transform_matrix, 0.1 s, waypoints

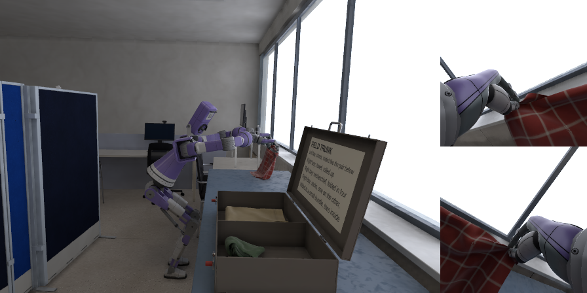R 761 -82 238, 54 -8 -84, 83 -14 54, 0, tips 16 42 122, 21 56 125, 4 54 124, -13 51 122. L 771 212 263, 55 18 -81, -77 -27 -58, 0, tips 16 -43 124, 22 -54 126, 4 -53 125, -13 -48 122. Base. Camera 307 -2293 543, 1 99 -12, 100 -1 3
right matrix: 0.163 0.828 0.537 0.761 0.987 -0.142 -0.080 -0.082 0.010 0.543 -0.840 0.238; gripper: 0.000; thumb: 0.016 0.042 0.122; index: 0.021 0.056 0.125; middle: 0.004 0.054 0.124; ring: -0.013 0.051 0.122
left matrix: 0.323 -0.768 0.553 0.771 -0.946 -0.271 0.176 0.212 0.015 -0.580 -0.815 0.263; gripper: 0.000; thumb: 0.016 -0.043 0.124; index: 0.022 -0.054 0.126; middle: 0.004 -0.053 0.125; ring: -0.013 -0.048 0.122
base: 0.000 0.000 0.000

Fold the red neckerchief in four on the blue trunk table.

right matrix: 0.091 0.737 0.670 0.782 0.996 -0.076 -0.051 -0.093 0.014 0.672 -0.741 0.303; gripper: 0.001; thumb: 0.017 0.051 0.119; index: 0.020 0.049 0.123; middle: 0.004 0.052 0.123; ring: -0.013 0.052 0.122
left matrix: 0.250 -0.689 0.680 0.776 -0.968 -0.184 0.170 0.209 0.008 -0.701 -0.713 0.333; thumb: 0.017 -0.054 0.119; index: 0.021 -0.046 0.123; middle: 0.005 -0.050 0.124; ring: -0.013 -0.049 0.122
